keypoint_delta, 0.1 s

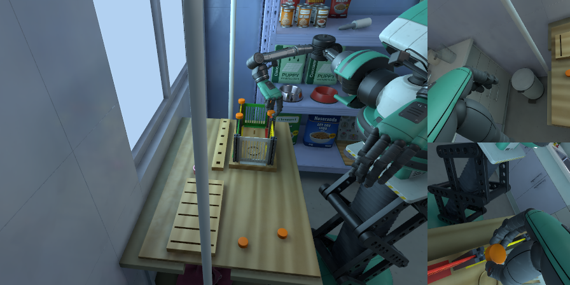R 241 547 975, 1 100 -1, 60 -2 -80, 23, tips 15 26 124, 24 63 125, 6 65 125, -10 43 56, -22 42 51. L 316 336 386, 0 100 0, 90 0 44, 96, tips 15 12 123, 21 -106 124, 4 -106 125, -13 -107 122, -28 -104 102. Base. Camera 754, -1 59 81, 100 1 0

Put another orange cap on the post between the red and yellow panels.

R507509505510501487496501514t501513497i498493498m501494498r500500500l501499501 L500500500 B500500500
